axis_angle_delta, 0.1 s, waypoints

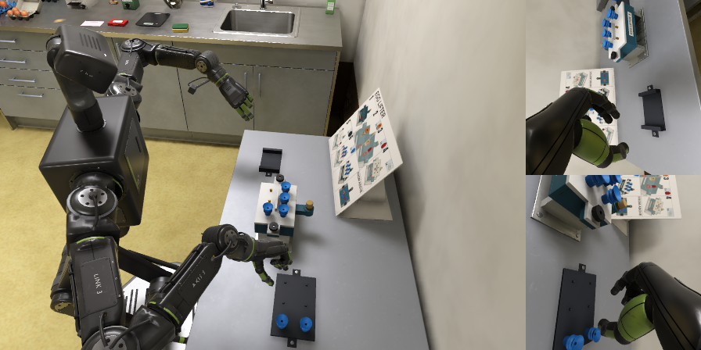R 443 -297 129, 31 -38 -87, 77 64 0, 26, tips 15 18 124, 15 76 125, 6 44 74, -10 40 66, -22 39 60. L 430 328 200, 50 18 -85, -34 94 0, 39, tips 16 -20 124, 23 -73 125, 7 -74 125, -10 -40 66, -21 -39 59. Base. Camera 333 -746 938, 11 71 -70, 99 -14 1

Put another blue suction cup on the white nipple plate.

right position: -0.4 -7.2 -3.6; rotation: 0.72 -0.29 0.63 0.3; gripper: 2.7; thumb: 0.0 0.0 0.0; middle: 0.0 0.0 -0.1; ring: 0.0 -0.1 -0.1; little: 0.0 0.0 0.0
left position: 0.0 0.0 0.0; rotation: 0.49 0.39 -0.78 0.6; gripper: 3.8; thumb: 0.1 0.0 0.0; index: 0.0 0.1 0.0; middle: 0.0 0.0 0.0; ring: 0.0 0.0 -0.1; little: 0.0 -0.1 -0.1
base: 0.0 0.0 0.0
